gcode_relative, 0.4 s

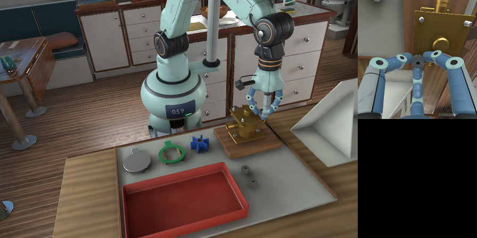R 477 171 137, 0 1 -100, -90 43 0, 23, tips 0 -19 146, 18 9 147, -16 10 146. Base. Camera 1073 -208 593, -81 15 -56, 24 97 -8

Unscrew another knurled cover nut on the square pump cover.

G91 G1 X0.5 Y-0.1 Z5.1 A0.1 B0.1 C-44.7 S30.1
M100 (thumb) 0.0 -2.5 0.8
M100 (index) 0.8 1.2 0.2
M100 (middle) -1.2 0.6 -0.4
